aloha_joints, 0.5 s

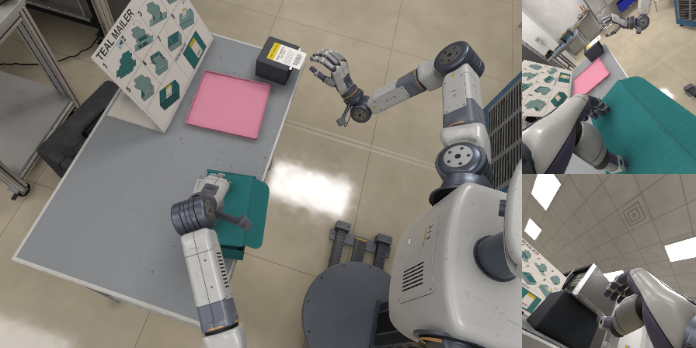R joints 48 88 -104 93 -74 -91 163, 466 -603 78, 94 -33 -10, 10 -1 99, 32, tips 15 23 124, 21 70 125, 4 71 125, -12 71 122, -28 73 109. L joints 80 19 -74 77 97 -67 -33, 583 -39 92, 0 -1 -100, -7 100 -1, 86, tips 15 4 124, 21 -97 125, 4 -97 126, -12 -98 121, -28 -98 106. Torso joints 587. Base. Camera 435 288 994, 7 -44 -89, -95 -30 7
[1.392, 0.330, -1.289, 1.336, 1.695, -1.176, -0.575, 0.90, 0.015, 0.004, 0.124, 0.021, -0.097, 0.125, 0.004, -0.097, 0.126, -0.012, -0.098, 0.121, -0.028, -0.098, 0.106, 0.830, 1.530, -1.817, 1.630, -1.292, -1.583, 2.845, 0.33, 0.015, 0.023, 0.124, 0.021, 0.070, 0.125, 0.004, 0.071, 0.125, -0.012, 0.071, 0.122, -0.028, 0.073, 0.109, 0.587, 0.000, 0.000, 0.000]

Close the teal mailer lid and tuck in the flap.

[1.412, 0.349, -1.325, 1.415, 1.610, -1.143, -0.387, 0.89, 0.015, 0.004, 0.124, 0.021, -0.098, 0.125, 0.004, -0.097, 0.126, -0.012, -0.098, 0.121, -0.028, -0.097, 0.105, 0.826, 1.516, -1.803, 1.726, -1.290, -1.605, 2.735, 0.34, 0.015, 0.024, 0.125, 0.021, 0.070, 0.125, 0.004, 0.071, 0.125, -0.012, 0.071, 0.122, -0.028, 0.073, 0.109, 0.587, 0.000, 0.000, 0.000]
